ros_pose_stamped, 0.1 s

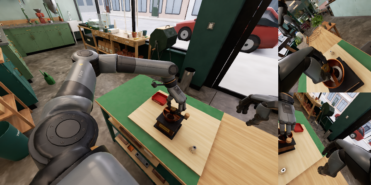R 568 -99 1136, 0 -1 -100, 90 44 0, 41, tips 17 18 123, 26 75 125, 6 76 125, -13 40 67. L 528 158 1018, 1 0 -100, 7 100 0, 31, tips 17 -22 123, 26 -70 125, 6 -69 124, -13 -40 67. Camera 114 55 1469, 57 50 -66, 66 -75 0
right_pose: {position: {x: 0.5679, y: -0.0993, z: 1.1364}, orientation: {x: 0.528, y: 0.849, z: -0.004, w: 0.003}}
right_gripper: {position: 0.0410}
right_thumb: {thumb_x: 0.0169, thumb_y: 0.0181, thumb_z: 0.1234}
right_index: {index_x: 0.0261, index_y: 0.0755, index_z: 0.1246}
right_middle: {middle_x: 0.0056, middle_y: 0.0757, middle_z: 0.1246}
right_ring: {ring_x: -0.0131, ring_y: 0.0402, ring_z: 0.0672}
left_pose: {position: {x: 0.5284, y: 0.1577, z: 1.0179}, orientation: {x: 0.037, y: 0.999, z: -0.002, w: 0.004}}
left_gripper: {position: 0.0307}
left_thumb: {thumb_x: 0.0168, thumb_y: -0.0224, thumb_z: 0.1234}
left_index: {index_x: 0.0256, index_y: -0.0700, index_z: 0.1249}
left_middle: {middle_x: 0.0056, middle_y: -0.0693, middle_z: 0.1243}
left_ring: {ring_x: -0.0131, ring_y: -0.0403, ring_z: 0.0666}

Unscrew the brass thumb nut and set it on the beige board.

right_pose: {position: {x: 0.5677, y: -0.0992, z: 1.1365}, orientation: {x: 0.528, y: 0.849, z: -0.004, w: 0.003}}
right_gripper: {position: 0.0414}
right_thumb: {thumb_x: 0.0171, thumb_y: 0.0177, thumb_z: 0.1233}
right_index: {index_x: 0.0259, index_y: 0.0754, index_z: 0.1244}
right_middle: {middle_x: 0.0056, middle_y: 0.0759, middle_z: 0.1246}
right_ring: {ring_x: -0.0131, ring_y: 0.0410, ring_z: 0.0668}
left_pose: {position: {x: 0.5279, y: 0.1580, z: 1.0178}, orientation: {x: 0.023, y: 1.000, z: -0.001, w: 0.004}}
left_gripper: {position: 0.0240}
left_thumb: {thumb_x: 0.0168, thumb_y: -0.0263, thumb_z: 0.1235}
left_index: {index_x: 0.0247, index_y: -0.0651, index_z: 0.1249}
left_middle: {middle_x: 0.0056, middle_y: -0.0658, middle_z: 0.1243}
left_ring: {ring_x: -0.0132, ring_y: -0.0402, ring_z: 0.0667}
